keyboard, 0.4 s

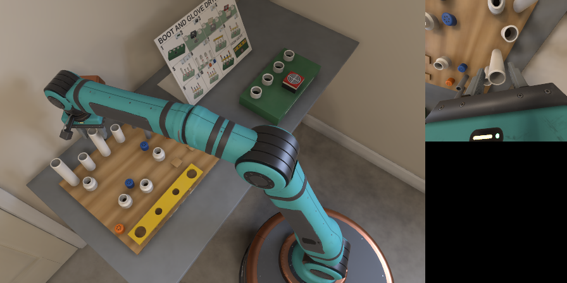R -382 850 514, 0 100 0, -100 0 0, 51. Base. Camera 989, 0 87 50, 100 0 0

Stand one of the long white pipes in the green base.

> f2
